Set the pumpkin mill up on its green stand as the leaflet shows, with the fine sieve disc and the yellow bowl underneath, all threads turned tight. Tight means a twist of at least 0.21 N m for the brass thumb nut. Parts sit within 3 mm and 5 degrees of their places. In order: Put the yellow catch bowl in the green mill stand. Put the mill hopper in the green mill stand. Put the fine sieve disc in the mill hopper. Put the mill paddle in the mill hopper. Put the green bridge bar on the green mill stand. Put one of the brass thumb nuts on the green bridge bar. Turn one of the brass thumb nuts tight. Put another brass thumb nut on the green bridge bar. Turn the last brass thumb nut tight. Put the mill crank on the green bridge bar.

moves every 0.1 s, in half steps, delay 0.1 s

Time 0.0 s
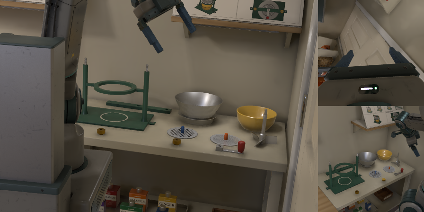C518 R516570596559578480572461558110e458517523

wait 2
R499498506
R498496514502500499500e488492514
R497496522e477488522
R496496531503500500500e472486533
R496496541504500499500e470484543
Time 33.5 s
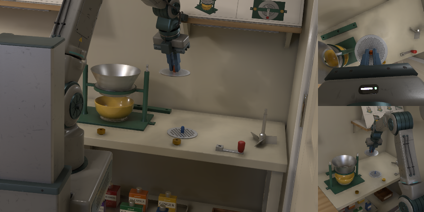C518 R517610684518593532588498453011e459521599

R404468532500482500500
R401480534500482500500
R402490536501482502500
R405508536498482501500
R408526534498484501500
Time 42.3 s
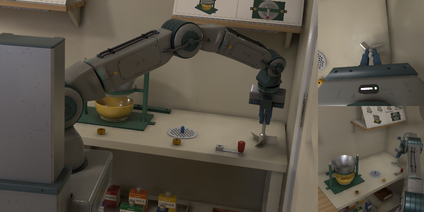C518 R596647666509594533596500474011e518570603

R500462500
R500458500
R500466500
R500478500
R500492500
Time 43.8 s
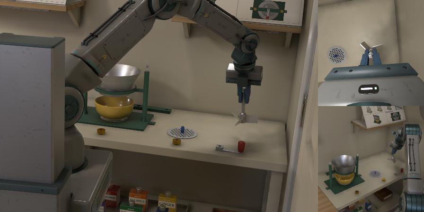C518 R575630668515594532596495472011e501545603

R403458510498502494500
R403458510498502494500
R401460511499502496500
R402460513499502498500
R404458515
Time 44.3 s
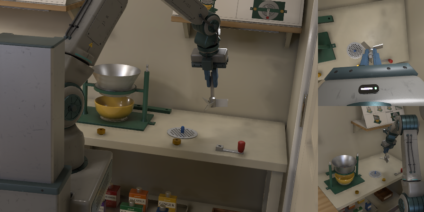C518 R548619671520593531595489470011e479528600

R404458515
R402458516500502503500
R403458518501502504500
R404458519501500504500
R402456519500500507500
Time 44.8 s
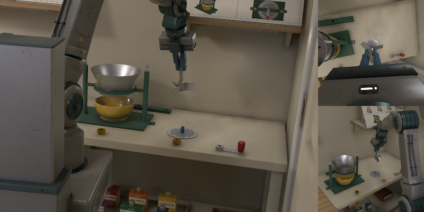C518 R522607676519593531595491469011e462520594

R402456519502500509500
R403458520500500507500
R402462523500500507500
R402468529502500506500
R404476535502500506500
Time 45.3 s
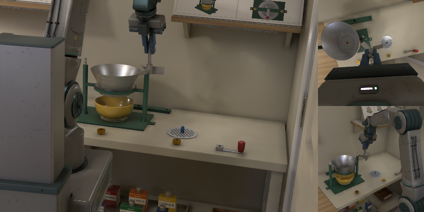C518 R495596682513594532595497468011e452515587

R410494543502502506500
R420514553501504504500
R436534561501504502500
R448548564500504500500
R461554554500504500500
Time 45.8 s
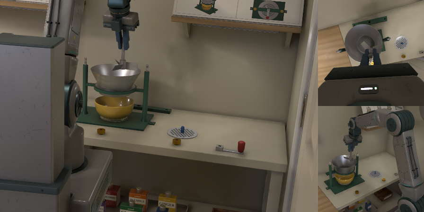C518 R473599696511594532594501466011e447517593

R470554540
R484546522503502500500
R495538506
R502522499
hold
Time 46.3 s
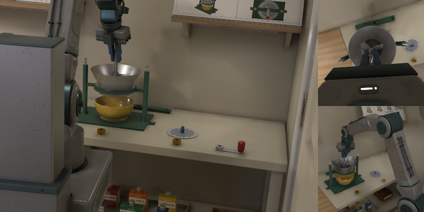C518 R468612703512594532593501464011e445523604

hold
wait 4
R499508498
R499518498497500500500
R499522498
R500520500
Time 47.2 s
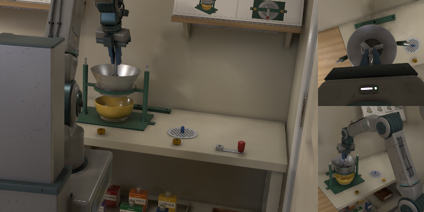C518 R468614703512594532593501464011e445523605

R502520499
R502522499
R500522500
R500518500
R499510498
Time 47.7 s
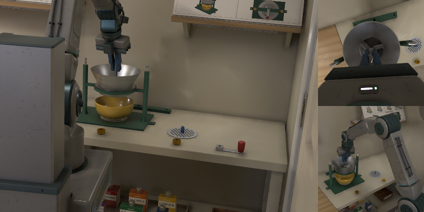C518 R468620703512594531593500464011e445525607

hold
hold
hold
R502504499500500500517
hold
hold
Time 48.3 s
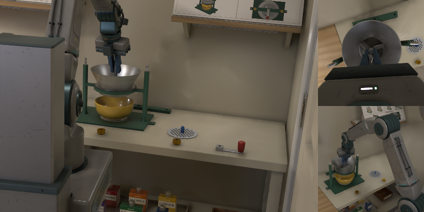C518 R468621703512594532593500464017e445525608

hold
R499486498
R496466495
R498448491500502500500
R501440492498502501500
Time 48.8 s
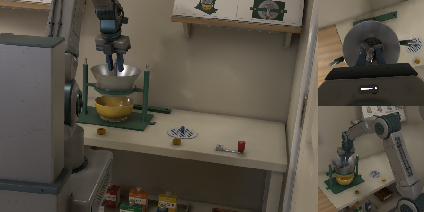C518 R468618702512594532593500464028e445524606

R511444502498506504500
R528460514496514508500
R547476530494524509500
R564488542492532513500
R566504548492538516526
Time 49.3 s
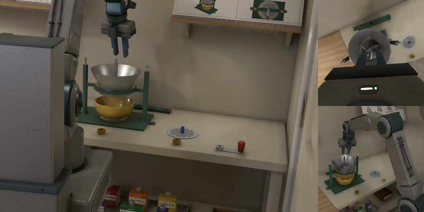C518 R473606704511595528589504454028e447524606

R562522546494542515500
R551546542495546514500
R543568538498550514500
R538584534498552514500
R533592528494554515500
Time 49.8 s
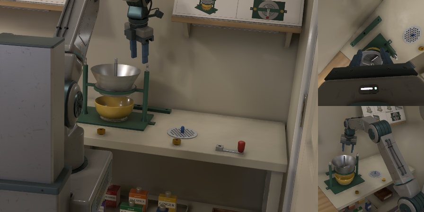C518 R489614716506598519561511422054e455539624

R530594523490554517500
R530596523489556518500
R528594524488558517500
R525590526486560515500
R513578528490552510500
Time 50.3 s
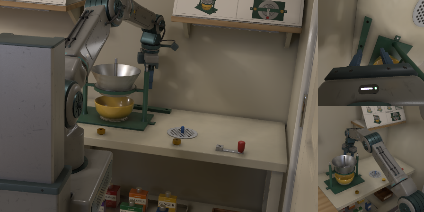C518 R497640723497600508512508401054e463563639

R496562525494540502500
R481540522498526494500
R474526519500516490500
R481514512500508490500
R491506504
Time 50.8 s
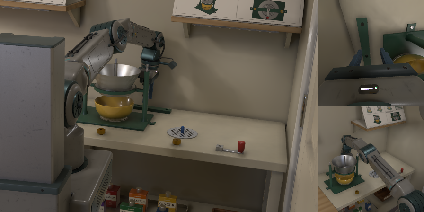C518 R496655729498600503478503403054e464582646

hold
hold
hold
hold
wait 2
R500512507
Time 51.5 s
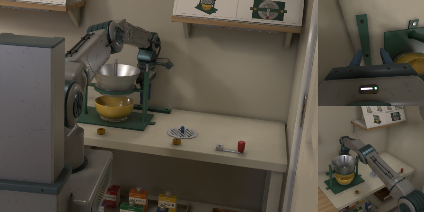C518 R494656730501600503477503403054e463582647

R501524514500502500500
R501532514
R502526509
R502522503
R501520502
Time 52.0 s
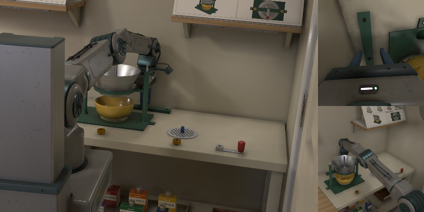C518 R495662732501600503476503403054e465591648

R500514500
hold
hold
R498500501500500500460
R500500500500500500460
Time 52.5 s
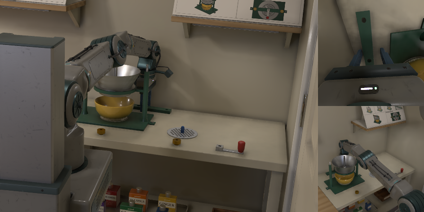C518 R495664732501600503476503403053e465593648

R500500500500500500461
R500500500
R500498500
R500482497
R498466494
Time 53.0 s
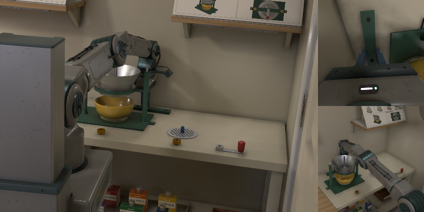C518 R495664732501600503476503403029e465593648

R497458490
R499464488
R500478493
hold
hold
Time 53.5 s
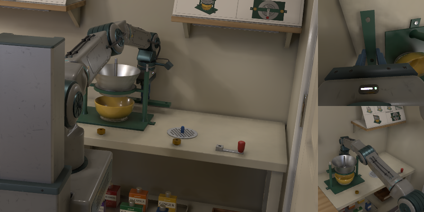C518 R494656730501600503476503403029e463584647

hold
R512480493
R524462485498502501500
R527440482497502502500
R521428484
R503412490498500504500
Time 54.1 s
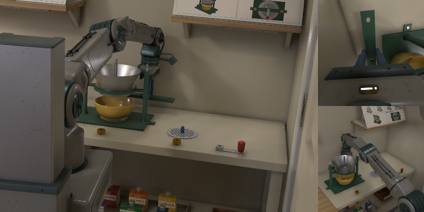C518 R498649728501600502475502403029e465580646

R484404492500500507500
R468404497503504510500
R458410497504508512500
R455420494503506510500
R459430486500502507500
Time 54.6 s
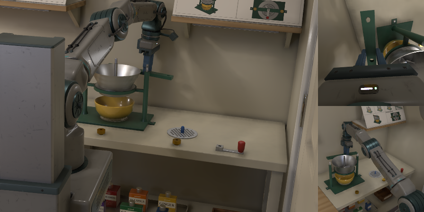C518 R493625726494600503472502404029e465570642

R458438467498496501500
R452442446498492494500
R451448434497488490500
R456456435497488490500
R471470452496490491500
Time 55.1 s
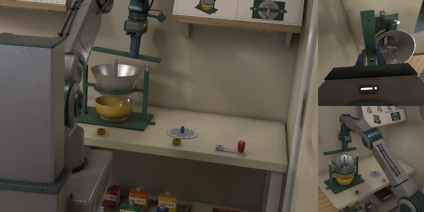C518 R481608716495600502477501403029e453548632

R480478467496492495500
R491490484498496497500
hold
R500498500
hold
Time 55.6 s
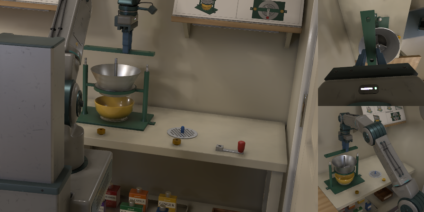C518 R476604708501600500482500402029e447539625

hold
hold
hold
R496502481
R491504462
R492506459
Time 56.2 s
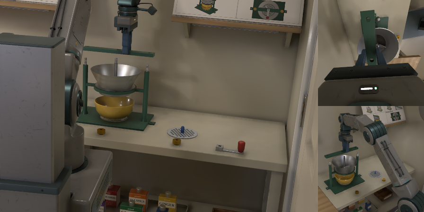C518 R476605706501600500482500402029e447538624

R493510468501502502500
R497518482
R498520494
R500522500
R500522500
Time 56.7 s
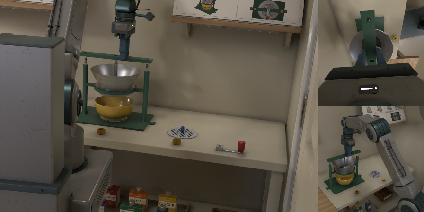C518 R474609700500600501481501402029e445533618

R499520498
R500520500
R500524500
R500524500
R500514500
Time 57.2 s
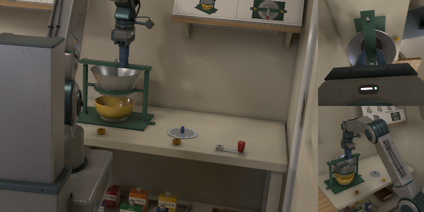C518 R474616700500600501482501402029e445534620

hold
hold
R499504498498500501516
hold
R500502500
hold
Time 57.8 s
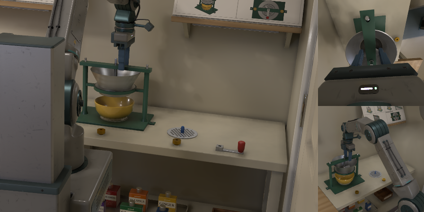C518 R474617700500600500482500402045e445534620

R502486499
R500466500
R498452494502494499500
R494454482505486496500
R487466462508474494505
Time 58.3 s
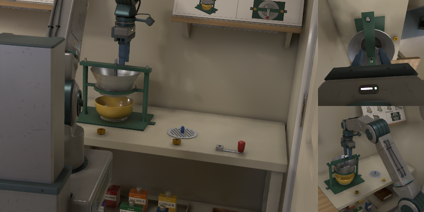C518 R474611700500600501483501401045e445533618

R480480440514456492500
R474496422517442490500
R470512410515434486500
R471530412510432487500
R474546419504434489500
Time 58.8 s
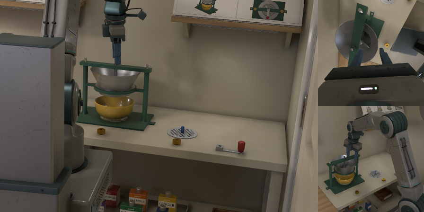C518 R469608683506599514527512404050e443518595

R480564433498436491500
R480584447491434492500
R483598460485434494500
R486602471482438496500
R488602477482442499500
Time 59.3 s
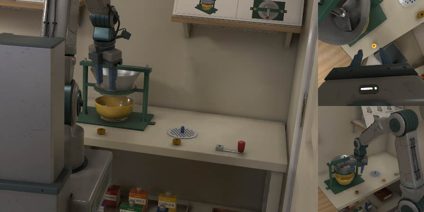C518 R462627666504599515579506439050e444516589

R488598481483444500500
R491582484486452501500
R494558489490466503500
R495534494494480502500
hold
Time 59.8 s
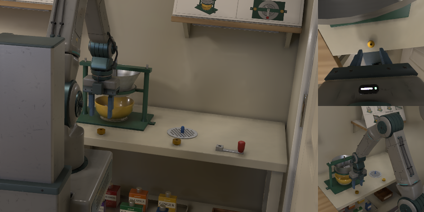C518 R460651661500600501598500480050e448524606

R500502500500498500500
hold
hold
hold
hold
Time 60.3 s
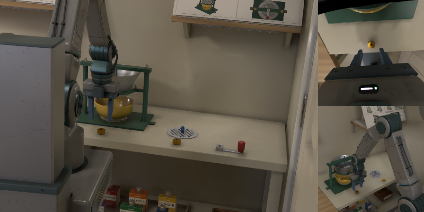C518 R460652661500600500599500484050e449525607

hold
R502514503499500498492
R505528506
R503540508
R502542503
R500538500
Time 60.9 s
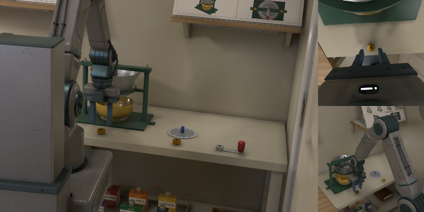C518 R460658662500600500599500484042e449528612

R500528500
R500514500
hold
hold
R500500500500500500460
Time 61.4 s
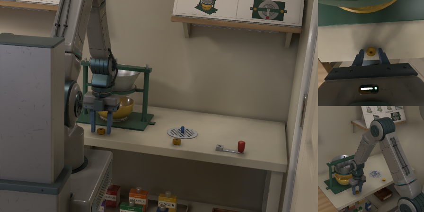C518 R460664662500600500599500484042e450531616

R500500500500500500460
R500500500500500500463
hold
R500496500
R500476500
R500458500
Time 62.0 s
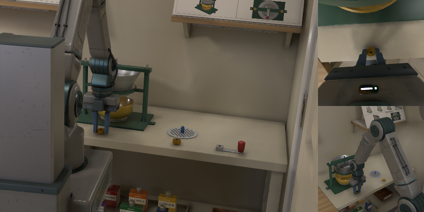C518 R460664662500600500599499484026e450531616

R500454500
R500460500
R501476502
hold
hold
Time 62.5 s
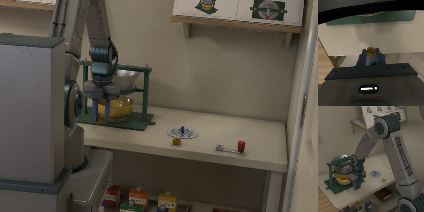C518 R460654662500600500599500484026e449526609

hold
R501476502504484499500
R501450504509462498500
R499424506512442496500
R499410508515428494500
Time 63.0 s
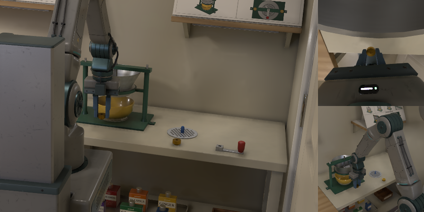C518 R460649663501600503600499498026e449523605

R494402515516420491500
R491404522513418488500
R485410536510418487500
R476418548505416486500
R470426560502416486500
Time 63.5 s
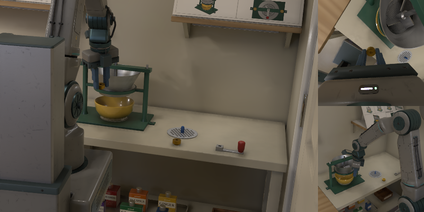C518 R458623668503598517575487564026e449515587

R466436571499416486500
R462446579496416488500
R462454583492416489500e505528564
R468466587490416490500
R474480589488416491500
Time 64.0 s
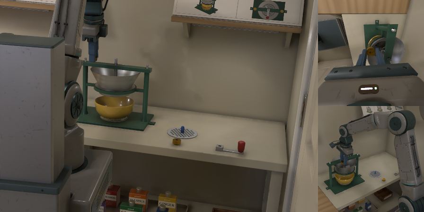C518 R449606687501599516505484599026e451518595

R486498588485420494500
R491512582484430495500
R495514564486446498500
R497510542490464500500
R500504520497482500500
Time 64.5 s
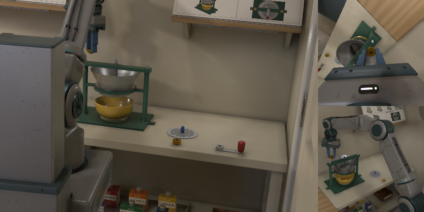C518 R445606709500600502441499580026e454536621

R500500507500494500500
R500498500
hold
hold
hold
hold
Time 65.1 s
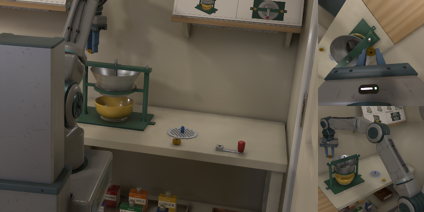C518 R445606712500600500434500575026e454540625

R489504488502500499500
R479508476504500499500
R478510474
R484512482503500500500
R491518492
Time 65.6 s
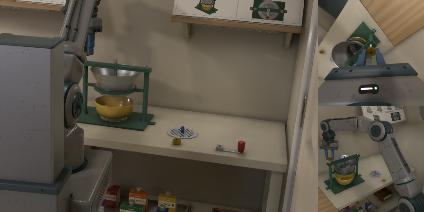C518 R441608708500600502434499575026e453536621

R496518495
R500518500
R500516500
R499510498
hold
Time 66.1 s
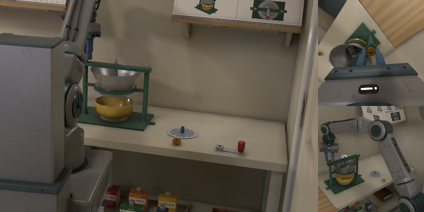C518 R441612707500600503434498575026e453535620

hold
R499506498
R499504498498508501500
R499504498498550501500
R499504498500594503500
R499504498500614503500
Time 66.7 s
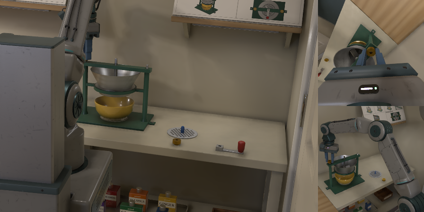C518 R441612707501600502455498589026e452535620

R500504500500620503500
R500504500500622503500
R500504500502620503500
R501504502502620503500
R501504502500620503500
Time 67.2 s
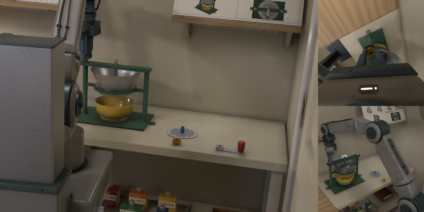C518 R440612707500600502560498580025e445534620

R501504502500620503500
R501504502501620502500
R501504502501620502500
R502504503502622503500
R504504502502622503500
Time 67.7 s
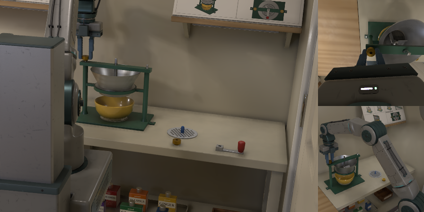C518 R440612707501600502598499481025e438534620

R504504502502620503500
R504504502502620503500
R504504502502612503500
R504504502501572502500
R504504502501528502513
